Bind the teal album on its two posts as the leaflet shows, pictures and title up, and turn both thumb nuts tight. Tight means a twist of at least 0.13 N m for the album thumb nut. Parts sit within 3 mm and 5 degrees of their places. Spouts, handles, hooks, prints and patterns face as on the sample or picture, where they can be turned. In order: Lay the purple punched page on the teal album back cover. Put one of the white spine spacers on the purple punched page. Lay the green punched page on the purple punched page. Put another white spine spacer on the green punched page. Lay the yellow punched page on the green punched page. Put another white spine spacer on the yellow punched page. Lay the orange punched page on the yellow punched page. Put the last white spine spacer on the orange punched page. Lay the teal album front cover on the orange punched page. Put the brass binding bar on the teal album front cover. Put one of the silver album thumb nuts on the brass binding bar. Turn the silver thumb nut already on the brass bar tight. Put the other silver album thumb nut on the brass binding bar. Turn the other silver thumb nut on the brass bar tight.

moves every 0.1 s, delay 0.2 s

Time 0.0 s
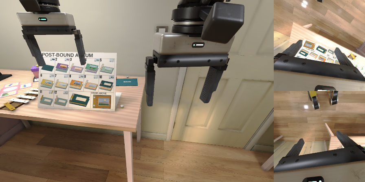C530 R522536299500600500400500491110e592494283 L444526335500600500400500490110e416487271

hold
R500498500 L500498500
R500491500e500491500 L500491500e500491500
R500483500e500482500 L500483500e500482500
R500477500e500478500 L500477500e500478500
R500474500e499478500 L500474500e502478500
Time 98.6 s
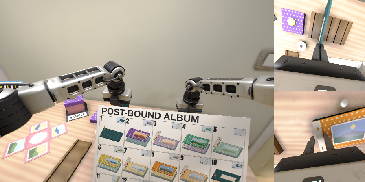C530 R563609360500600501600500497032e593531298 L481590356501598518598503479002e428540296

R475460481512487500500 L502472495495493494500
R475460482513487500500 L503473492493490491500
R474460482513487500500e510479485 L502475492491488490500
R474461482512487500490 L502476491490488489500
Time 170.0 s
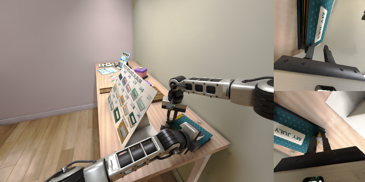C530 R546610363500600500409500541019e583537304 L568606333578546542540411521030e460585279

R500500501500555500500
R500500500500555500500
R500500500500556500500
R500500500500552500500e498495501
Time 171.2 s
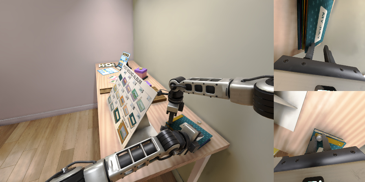C530 R546611363500600500549500587019e582536304 L568607332578546542541411522030e460585278

R500500500500552500500
R500500500500549500500e497494501
R500500500500531500500
hold
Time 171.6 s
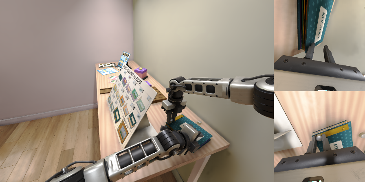C530 R546611363500600500596500528019e582535304 L568607332578546542540411522030e460585278

R500500500500502500500
hold
hold
R500500500500522500500
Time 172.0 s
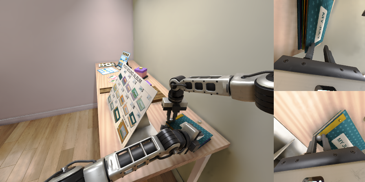C530 R546610363500600500600500501019e582533304 L568606332578546542540411522030e460585279

R500500500500544500500
R500500500500552500500
R500500500500552500500
R500500500500553500500
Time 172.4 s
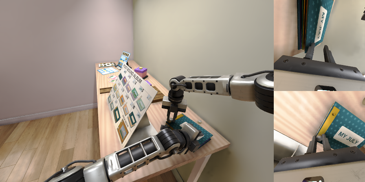C530 R546610363500600500592500460019e582532304 L568606332578546542540411522030e460585279

R500500500500550500500
R500500501500531500500
R500500501500511500500
hold
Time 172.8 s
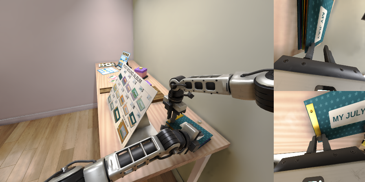C530 R546610363500600501542501409019e581531304 L568606332578546542540411522030e460585279

hold
R500500500500522500500
R500500500500541500500
R500500500500530500500
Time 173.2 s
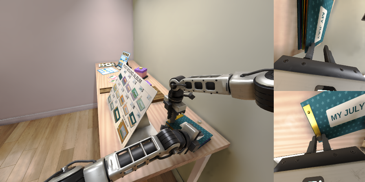C530 R546610363500600501535501406019e581531304 L568606333578546542541411522030e460585279

R500500500500511500500
hold
hold
R500500500500522500500e497495501
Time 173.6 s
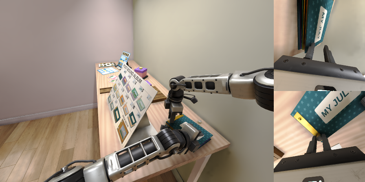C530 R546610363500600501501501400019e581531304 L568606332578546542541411522030e460585279

R500500500500543500500
R500500500500551500500
R500500500500549500500
R500500501500531500500
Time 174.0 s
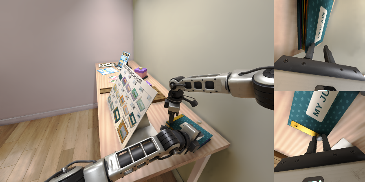C530 R546611363500600501462501408019e580530304 L568607332578546542541411522030e460585278

hold
hold
R500500500500501500500
hold
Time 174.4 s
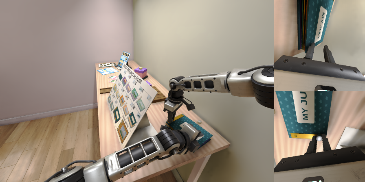C530 R546611363500600500431501428019e579529305 L568607333578546542541411522030e460585279

hold
R500500500500501500510
hold
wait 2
R500501500500496500500
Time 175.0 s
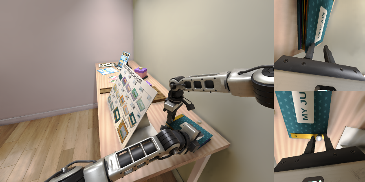C530 R546610363500600501430501428029e579529305 L568607333578546542541411522030e460585279

R500501500499480500500
R500500500499464500500
R500500501500456500500
R501500501500454500500
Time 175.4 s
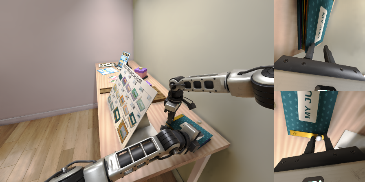C530 R546611363500600500446500416029e579529305 L568607333578546542541411522030e460585278

R500500500500454500500
R501501500500454500500
R500501500500454500500
R500500501500454500500
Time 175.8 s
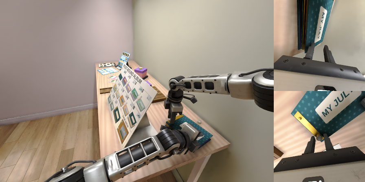C530 R546610363500600500512500401029e580531304 L568607333578546542541411522030e460585278

R500500500500454500500
R501500500500458500500
R500500500500473500500e499499501
hold
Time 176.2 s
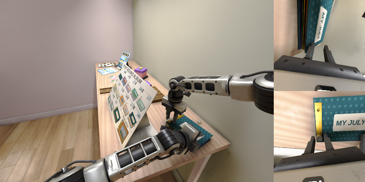C530 R546611363501600500572500430029e581533304 L568607333578546542541411522030e460585278

hold
R500501500500500500486
hold
hold
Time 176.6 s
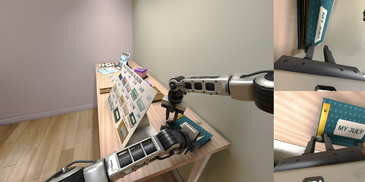C530 R546610363501600501582500443026e581532304 L568607333578546542540411522030e460585278

hold
R500500500500504501495
R500501500500522501500
R500501500500538500500
R500501500500529500500
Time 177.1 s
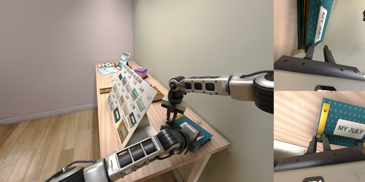C530 R546610363500600501581500441019e581532304 L568607333578546542541411522030e460585278

R500500500499512500500
hold
hold
R500501500500500500517
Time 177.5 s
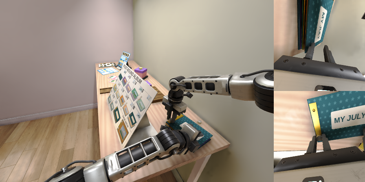C530 R546610363500600500554500416019e581532304 L568607333578546542541411522030e460585278

hold
hold
hold
R500500501500497500500
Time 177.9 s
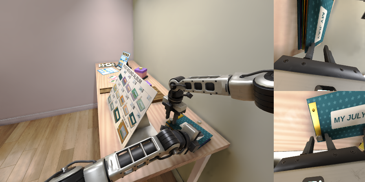C530 R546611363500600500554500416036e581532304 L568607333578546542541411522030e460585278

R500499501500477500500
R500499500500456500500
R501500500500446500500
R500500500500444500500
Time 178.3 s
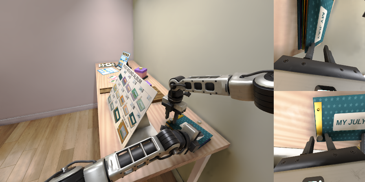C530 R546610363500600500572500431036e581532304 L568607333578546542540411522030e460585278

R500499500500444500500
R500499500500445500500
R501499500500445500500e501501500
R501500501500444500500
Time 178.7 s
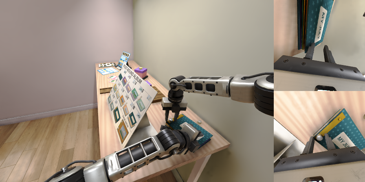C530 R546610363500600500600500507036e582534304 L568607333578546542541411522030e460585278

R500499501500444500500
R500499500500444500500
R500500500500444500500
R501499500499448500500e499498500
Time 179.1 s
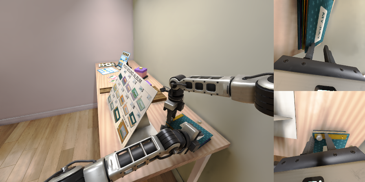C530 R546609363500600501562500578036e583534304 L568606332578546542540411522030e460585279

R505494501499463500500
R512490502500480500500
R529494502500487500500
R545499504500486500500
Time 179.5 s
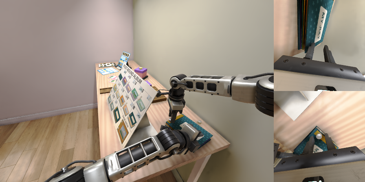C530 R548608363500600500502500600036e583535304 L568607333578546542540411522030e460585278

R553503504500485500500
R553504504500485500500
R551504504500486500500
R548504504500489500500
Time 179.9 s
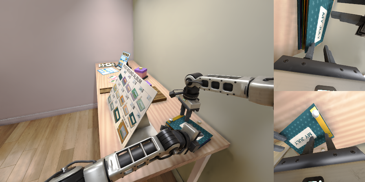C530 R567607364500600500481500598036e591535300 L568607332578546542541411522030e460585278

R536505503500494500500
R522504503
R510502502
hold
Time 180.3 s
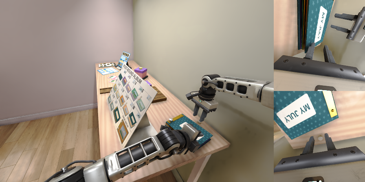C530 R584609366500600500468500595036e596538297 L568607333578546542541411522030e460585278

R501501500
hold
hold
R503506502
R506512503500499500500
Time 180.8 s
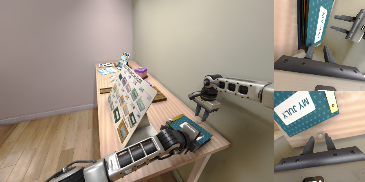C530 R586609366500600500469500595036e597538297 L568607333578546542540411522030e460585278

R506517503
R505518503
R503516502
R501511500
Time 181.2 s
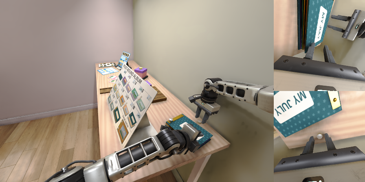C530 R588615367500600500468500595036e595541298 L568607332578546542541411522030e460585278

R500506500
hold
hold
R500500500500500500464
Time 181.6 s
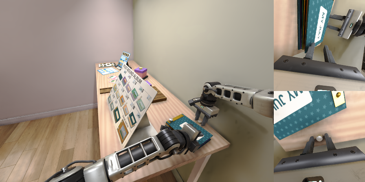C530 R589619367500600500468500595036e594544298 L568607333578546542540411522030e460585278

hold
hold
hold
hold
hold
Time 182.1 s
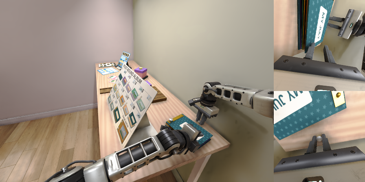C530 R589619367500600500468500595018e594544298 L568607332578546542540411522030e460585278

hold
hold
R500501501
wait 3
R496488500500498500500
R489476501500495500500
R476473504500490500500
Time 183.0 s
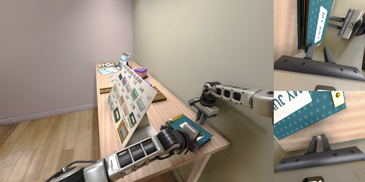C530 R589619368500600500468500595018e593544298 L568607333578546542540411522030e460585279

R464479508499486500500
R456488510499483500500
R456495511500483500500
R465499509500486500500
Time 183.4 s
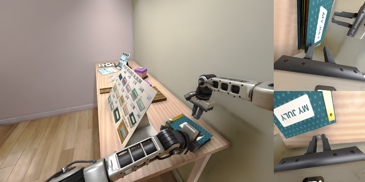C530 R579609369500600500455500589018e591539300 L568607333578546542540411522030e460585279

R478500506500488500500
R490500503500479500500
R497500501500466500500
R500500500500460501500
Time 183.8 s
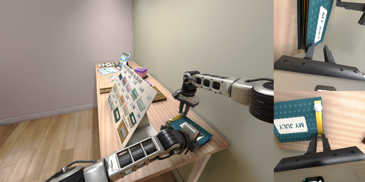C530 R564607373500600500436500577018e581539304 L568607332578546542540411522030e460585278

R500501500500459501500
R500501500500459500500
R500501500500462500500
R501500500500477500500
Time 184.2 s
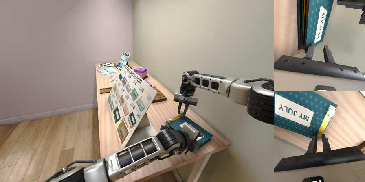C530 R563607373500600500405500532018e581540304 L568607333578546542540411522030e460585278

R501500500500492500500
hold
hold
R500502501
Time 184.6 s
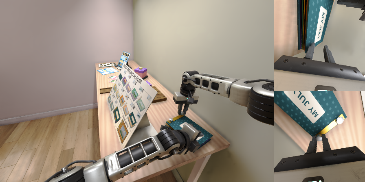C530 R563607373500600500400500496018e581540304 L568607332578546542540411522030e460585278

R500504501
R500504500
R500503500
R501503500
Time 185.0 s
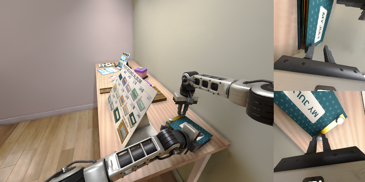C530 R563608373500600500400500496018e581541304 L568607332578546542540411522030e460585278

R500504500
R500504500
R500505501
hold
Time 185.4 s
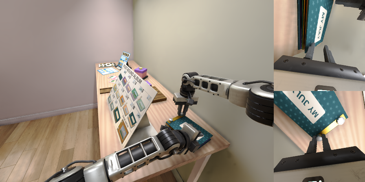C530 R563609373500600500400500496018e581541304 L568607333578546542540411522030e460585279

R500502501
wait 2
R500502501500523500500e498496501
R500502501500546500500
R500502501500554500500
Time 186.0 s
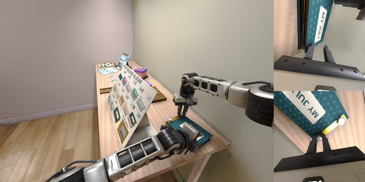C530 R563610373500600500400500496018e581542305 L568607333578546542540411522030e460585279

R500502501500555500500
R500502501500556500500
R501502501500556500500
R501502501500556499500
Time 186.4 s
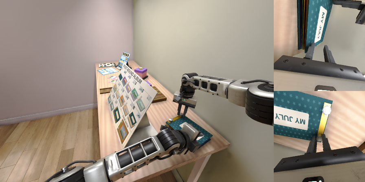C530 R563610373500600500423500564018e580540305 L568607333578546542540411521030e460585279

R501502500500556499500
R500502500500556500500
R500502500500556500500
R500502500500556499500
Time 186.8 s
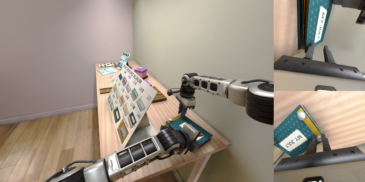C530 R563610373500600500496500600018e580540305 L568607333578546542540411521030e460585279

R500502500500556500500
R500502500500556500500e499497501
R500502500500556499500
R500502500500556500500
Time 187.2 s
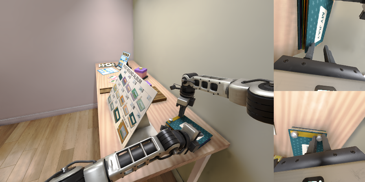C530 R563610373500600500571500571018e581540305 L568607333578546542540411522030e460585279

R500502500500556500500
R500502500500556500500
R500502500500556500500
R500502500499556500500
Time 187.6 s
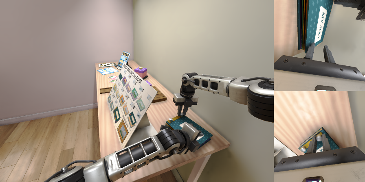C530 R563610373500600500600500495018e580538305 L568606333578546542540411522030e460585279

R500502500500556500500
R500502500500556500500e497496501 Le501500500
R500502500499556500500
R500502500500555500500
